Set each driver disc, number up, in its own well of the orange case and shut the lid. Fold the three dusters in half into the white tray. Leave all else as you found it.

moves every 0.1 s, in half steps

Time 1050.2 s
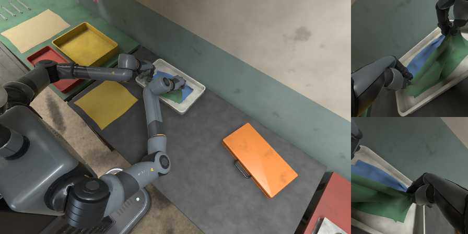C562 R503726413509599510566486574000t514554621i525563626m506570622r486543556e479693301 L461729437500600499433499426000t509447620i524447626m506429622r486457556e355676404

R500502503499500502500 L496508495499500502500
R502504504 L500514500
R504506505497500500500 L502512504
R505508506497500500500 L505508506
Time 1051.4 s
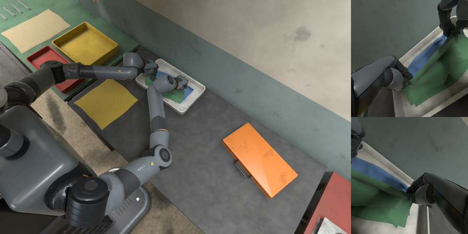C562 R507731417507600507566490574000t514554621i525563626m506570622r486543556e481688305 L466733443499600499433498426000t509447620i524447625m506429622r486457556e362677404

R507510507499500502500 L509506511501500498500
R505510506 L509506511
R505510506 L509506511503500500500
R505510506498500499500 L507508510
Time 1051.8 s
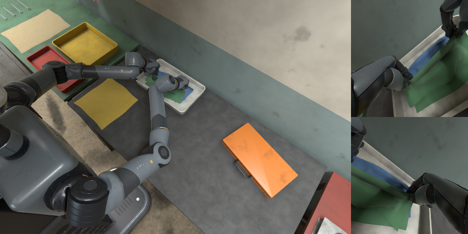C562 R508733419506600507566491574000t514554621i525563626m506570622r486543556e480686308 L468734446500600500433500426000t509447620i524447625m506429622r486457556e364677403

R505510506 L507508507
R505510506499500502500 L507508507
R504510505 L506508509
R505508504 L505506506
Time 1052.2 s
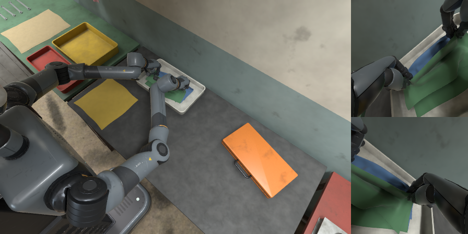C562 R509735420505600505567492574000t514554621i525563626m506570622r486543556e479685310 L469736448500600500433500426000t509447620i524448625m506429622r486457556e367677403

R503506502 L504506505
R502504504 L504506505
hold
R500502500
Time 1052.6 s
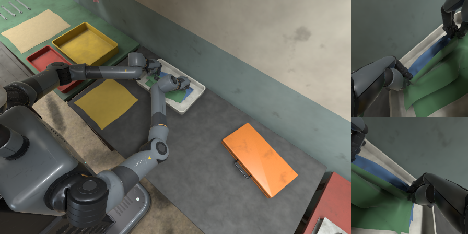C562 R510736421505600505567492574000t514554621i525563626m506570622r486543556e478685311 L470737449500600500433500426000t509447620i524448625m506429622r486457556e368678402

hold
hold
hold
hold
R500494500499500502500 L500494500
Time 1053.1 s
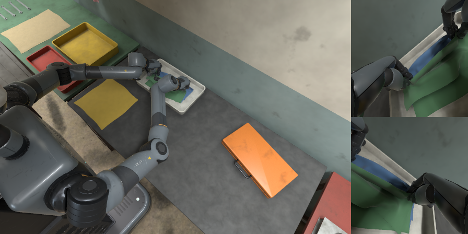C562 R510737421505600505567493574000t514554621i525563626m506570622r486543556e478685311 L470737449500600500433500426000t509447620i524448625m506429622r486457556e368678402

R500488500 L500490500
R500484497 L501486498
R500486497 L501484498497498500500
R500484497 L500482500
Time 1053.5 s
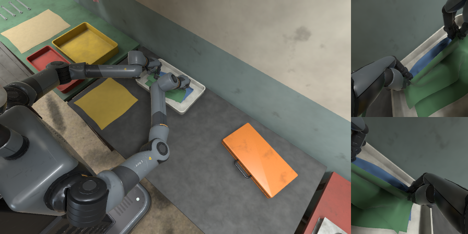C562 R509733420505600505567493574000t514554621i525563626m506570622r486543556e479684310 L470734449500600499433499425000t509447620i524448625m506429622r486457556e368677403

R500482497499500502500 L500482500499500502500
R498482496 L500482497
R498480496 L500482497499500502500
R497482493497502500500 L500480500
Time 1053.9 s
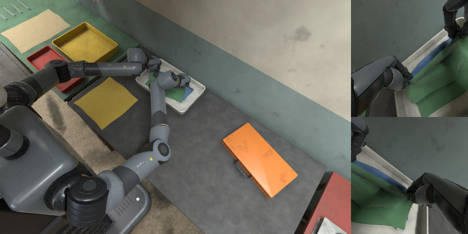C562 R509729419504600504567494574000t514554621i525563626m506570622r486543556e480684310 L470730448499600498433498425000t509447620i524448625m506429622r486457556e368675404

R496480495 L501478498499500502500
R496478495499500502500 L500478497498500503500
R496478495 L498478499
R496478492499500502500 L497476498496500502500e499482509
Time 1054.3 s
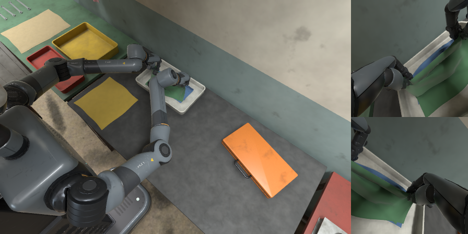C562 R508725418503600503567495574000t514554621i525563626m506570622r486543556e481684309 L470726448497600497433496426000t509447620i524448625m506429622r486457556e368673405

R494474491499500502500 L496474495496500502500
R494474491496500502500 L495472494498500503500
R493476490 L493474493496500505500
R490478490499500502500 L493476493495500504500
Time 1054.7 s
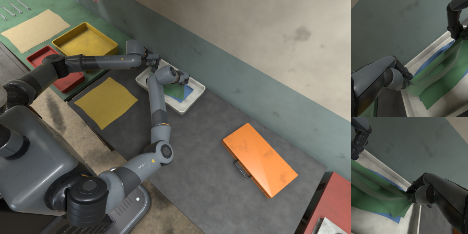C562 R507719416502600502567497574000t514554621i525563626m506570622r486543556e482683308 L469720447495600494434492426000t509447620i524448625m506429622r486457556e367670406

R491482489 L493480490495500504500
R489486487498500503500 L491484489496500505500
R489490485e509500491 L491488486495500504500
R488494482497500500500e509504487 L487492483495500504500
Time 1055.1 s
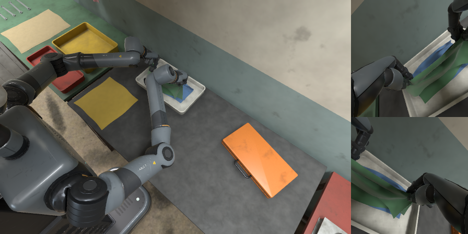C562 R504717413500600501567499574000t514554621i525563626m506570622r486543556e484684306 L467717444492599491434488426000t509447620i524448625m506429622r486457556e366668407

R485496479497500500500e507508487 L484494481495500504500
R482496480 L482496480
R484496481 L482498480498500503500
R482500480 L481502479496500505500
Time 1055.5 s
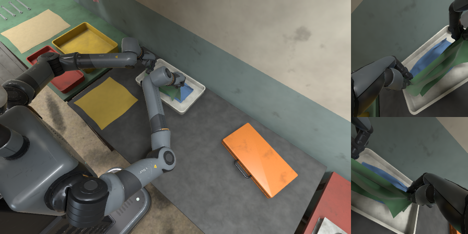C562 R501716409500600500567500574000t514554621i525563626m506570622r486543556e485686303 L463716439490599488434484426000t509447620i524448625m506429622r486457556e363668407

R482502480499500502500 L482504477
R486504482 L482508480
R488504486 L485512484499500502500
R494506495 L491518491
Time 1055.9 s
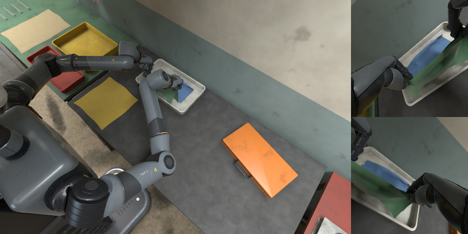C562 R497717406500600500567501574000t514554621i525563626m506570622r486543556e485689300 L459718435489599487434483427000t509447620i524448625m506429622r486457556e359669407

R502510501 L501522498
R507512507 L505524504
R509510511 L505524504
R511508513 L505518506
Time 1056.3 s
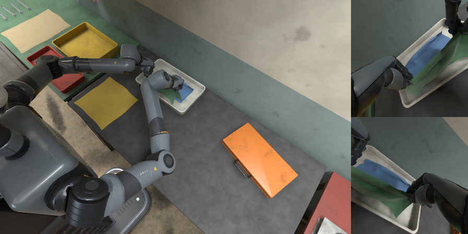C562 R499719407499600499567501574000t514554621i525563626m506570622r486543556e484689301 L460724436488598487434482427000t509447620i524448625m506429622r486457556e360671406

R509508511 L505514506
R511508513501500498500 L507510507
R511506513 L509510509
R511506513 L509506509
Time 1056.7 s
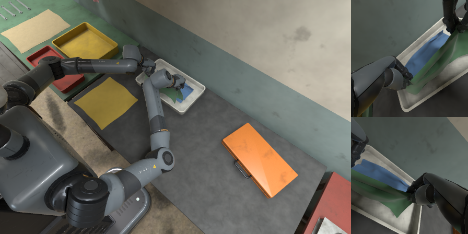C562 R501721410500600500567500574000t514554621i525563626m506570622r486543556e483688303 L462726438488598487434482427000t509447620i524448625m506429622r486457556e362672406

R511506513503500500500 L509504509
R511504513 L507504507
R509504511501500498500 L505502506
R505502506 L504500505
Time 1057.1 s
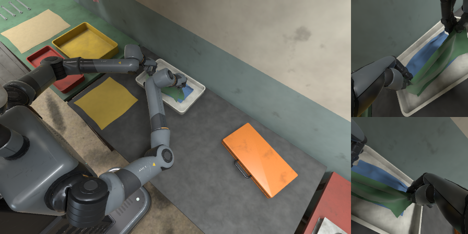C562 R503722413501600500567499574000t514554621i525563626m506570622r486543556e483686305 L463726439488598487434483427000t509447620i524448625m506429622r486457556e364672405

hold
hold
hold
hold
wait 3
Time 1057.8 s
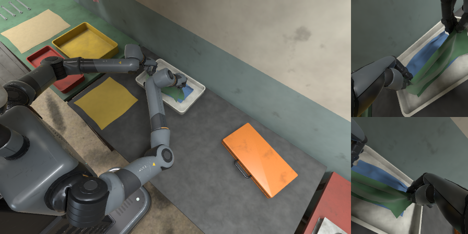C562 R504722413501600501567499574000t514554621i525563626m506570622r486543556e483686305 L463727440488598487434483427000t509447620i524448625m506429622r486457556e364672405

R500494500 L498496499
R498490499 L498490499501502498500
R498486499 L498488499
R498484499 L498488499
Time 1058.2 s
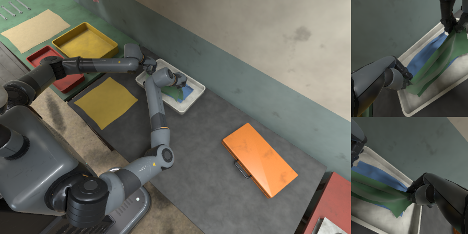C562 R503720413501600501567499574000t514554621i525563626m506570622r486543556e483686305 L463725439489599488434483427000t509447620i524448625m506429622r486457556e364672406

R498484499 L497486498
R498484496 L497484498501500498500
R498484496499500502500 L497484498e492488504
R496484495 L495484496
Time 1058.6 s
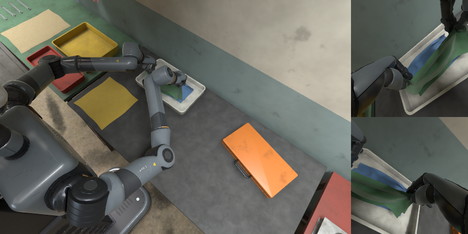C562 R503717412500600500567500574000t514554621i525563626m506570622r486543556e484685305 L463722439490599488433484427000t509447620i524448625m506429622r486457556e362670406

R493484493498500503500 L495480496501500498500
R491484491 L494480495
R491484489496502502500 L493480493
R489486485495500504500 L493482493
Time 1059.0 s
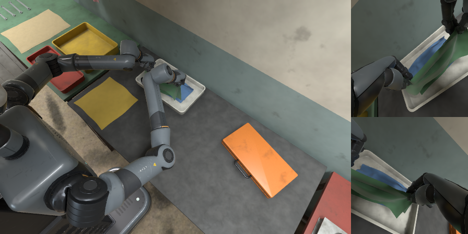C562 R501713411499600499567502574000t514554621i525563626m506570622r486543556e484685305 L461718438491599489433485427000t509447620i524448625m506429622r486457556e360669407

R486490482495500504500 L493486493503500500500
R485494479 L491492491
R482498477 L491496489500500500500
R479500475e507512480 L490498490
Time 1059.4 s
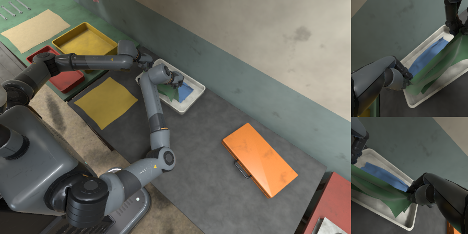C562 R498712406497600497567505574000t514554621i525563626m506570622r486543556e484687303 L460716436491599490433486427000t509447620i524448625m506429622r486457556e358668407

R479500475 L489500487
R480502476 L489500487
R486502482 L493500493
R493506490500500500500 L495502496499500502500
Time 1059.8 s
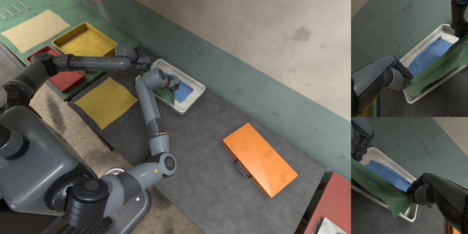C562 R493712401497600496567505574000t514554621i525563626m506570622r486543556e485689299 L458716434491599490433486427000t509447620i524448625m506429622r486457556e355669407

R497516498504500498500 L498510499496500502500
R502524501506500495500 L502520501495500504500
R505524504507500493500 L503522502
R509518509509500494500 L505518504499500502500
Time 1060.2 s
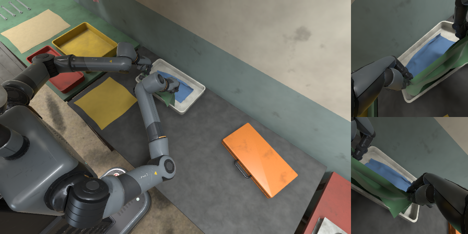C562 R494717401501600500567499574000t514554621i525563626m506570622r486543556e484692296 L458719434489599487434483427000t509447620i524448625m506429622r486457556e357670407

R511512513510500493500 L506516505
R512510514510500490500 L507514507
R514510515507500493500 L507512507
R514508515505500496500 L507510507
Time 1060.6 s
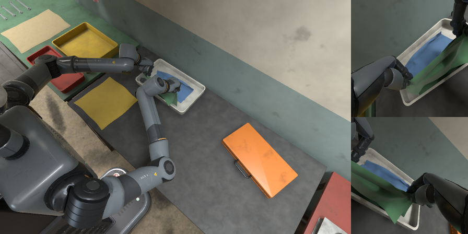C562 R497719405506600507567491574000t514554621i525563626m506570622r486543556e484692296 L459722435489598487434483427000t509447620i524448625m506429622r486457556e359671406

R514508515504500498500 L507510507
R511508515502500497500 L507508507
R511508513 L507506507
R511506513 L507506507
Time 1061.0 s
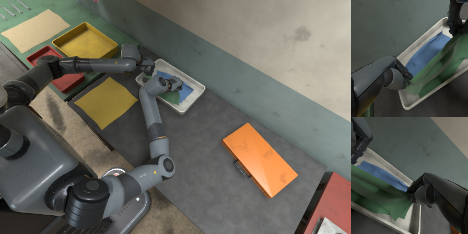C562 R499721408508599508567488574000t514554621i525563626m506570622r486543556e484692297 L461724437488598487434482427000t509447620i524448625m506429622r486457556e361671406

R511504513503500500500 L507506507
R509504511 L507504507
R509506509 L505502506
R507504507 L505502504
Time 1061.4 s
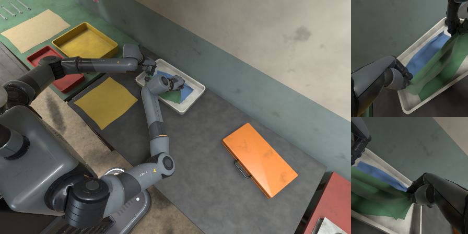C562 R502722410508599509567488573000t514554621i525563626m506570622r486543556e483691299 L462725439489598487434483427000t509447620i524448625m506429622r486457556e363672406

R504502505
hold
hold
hold
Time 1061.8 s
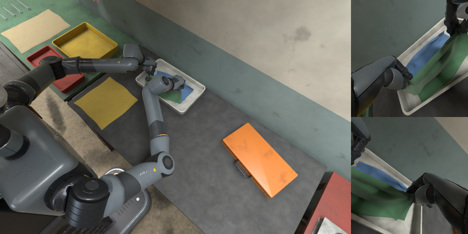C562 R502723411508599509567487573000t514554621i525563626m506570622r486543556e483690299 L463726439489598487434483427000t509447620i524448625m506429622r486457556e363672406

hold
R498496496 L497494498
R496494495 L495490496
R495494494 L493486493
R495494494 L493484490
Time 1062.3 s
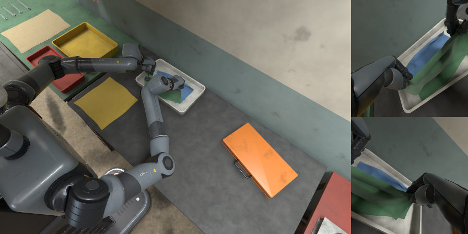C562 R501722410508599509567487573000t514554621i525563626m506570622r486543556e483691299 L462724438489598487434483427000t509447620i524448625m506429622r486457556e362671406

R494492491 L491484491
R493494490 L490486490
R493496490 L489490487
R491496489 L489494485
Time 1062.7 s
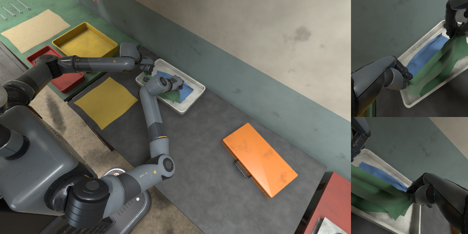C562 R500720408508599509567487573000t514554621i525563626m506570622r486543556e484692297 L460721436489599487434483427000t509447620i524448625m506429622r486457556e359671406

R488498486 L486498482e482494502
R486498485 L481498479
R485500484 L479498478
R485500484 L480498476
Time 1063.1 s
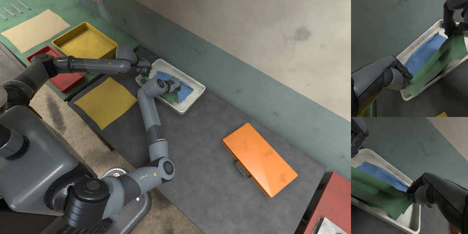C562 R497720405508599509567487573000t514554621i525563626m506570622r486543556e484693295 L456720431489599487434483427000t509447620i524448625m506429622r486457556e355670406

R486498485 L482500477
R489500487e506500492 L485500484
Re506498495 L490504490
R500502497 L498510496
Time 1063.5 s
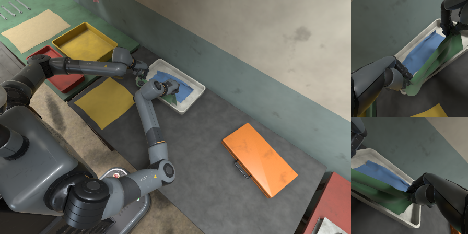C562 R494720403509599509567487573000t514554621i525563626m506570622r486543556e484694293 L453721428489599487434483427000t509447620i524448625m506429622r486457556e351670406

R500506500 L503522502
R503508502 L505530506
R505506506 L507524510
R507504507 L511514513
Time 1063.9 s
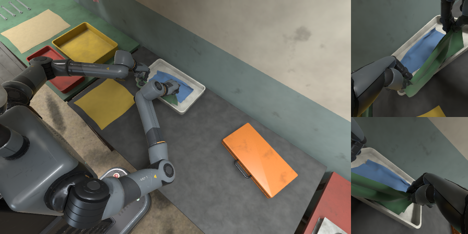C562 R495721404508599509567488573000t514554621i525563626m506570622r486543556e484694293 L454726429489598487434482427000t509447620i524448625m506429622r486457556e352672405

R510502510 L515508516
R513502512 L516506519
R514504515 L514504518
R512504514500498500500 L514506515
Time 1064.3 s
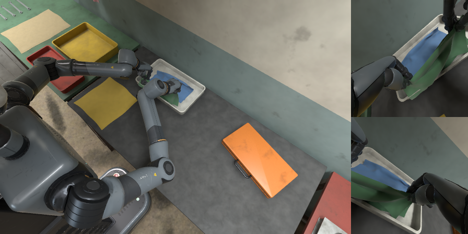C562 R498722406508599509567488573000t514554621i525563626m506570622r486543556e484693295 L457727433488598487434482427000t509447620i524448625m506429622r486457556e356673405

R511504513 L512506514
R509504511499500502500 L511506513
R509504511 L509506511
R510504510 L507506510
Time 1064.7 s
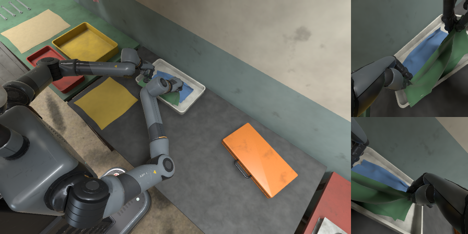C562 R500723409507599508566489574000t514554621i525563626m506570622r486543556e483692298 L460729435489598487434482427000t509447620i524448625m506429622r486457556e360673405

R509504509500500500500 L506504509
R505504506 L505504506
R502502504
hold
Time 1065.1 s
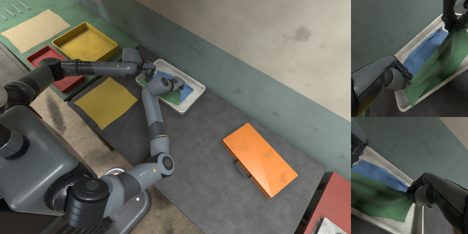C562 R501724410507599508566489574000t514554621i525563626m506570622r486543556e483691299 L461730437488598487434482427000t509447620i524448625m506429622r486457556e361674405

hold
hold
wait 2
R500494500497500500500 L498494499502498501500
R498490499 L498488496
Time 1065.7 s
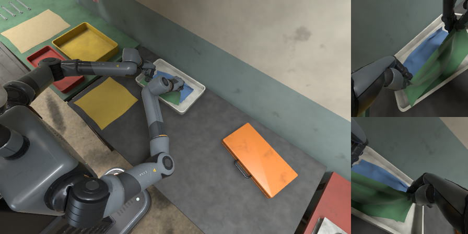C562 R501724410507599507566490574000t514554621i525563626m506570622r486543556e483691299 L461729437488598487434483427000t509447620i524448625m506429622r486457556e361674405

R497486498 L496486495
R496486495 L494486495
R496484495499500502500 L495486494
R496484495 L495484494
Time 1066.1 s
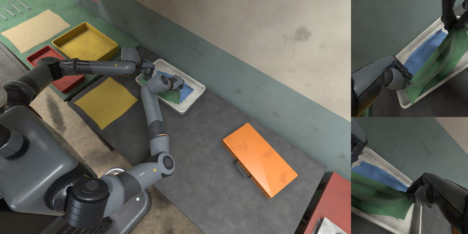C562 R500721410506600507566491574000t514554621i525563626m506570622r486543556e484690299 L460726436488599488435483426000t509447620i524448625m506429622r486457556e360673405

R495484494499500502500 L493484493
R495486494 L491484491e489488505
R493484493496500502500 L491486491
R494484491 L493484490
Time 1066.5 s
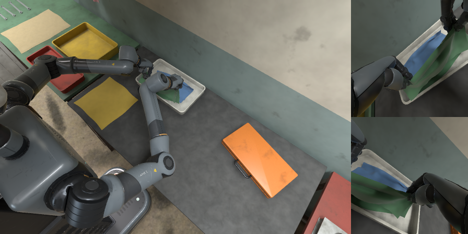C562 R499718408505600505566493574000t514554621i525563626m506570622r486543556e484690299 L458723434488599488435483426000t509447620i524448625m506429622r486457556e358671406

R491484491498502503500 L493486490
R491486489 L491486489
R489484487496500502500 L488486489
R489482485496500502500 L488484486
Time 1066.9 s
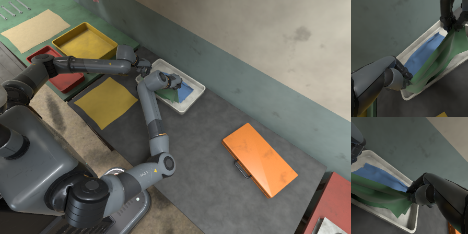C562 R497714406503600503567495574000t514554621i525563626m506570622r486543556e484690299 L456720432488599488435483426000t509447620i524448625m506429622r486457556e355670406

R487482483496500502500 L488486486
R486486482495500504500 L486486485
R486488482495500504500e506498495 L486488485
R484490481496500505500 L486492485
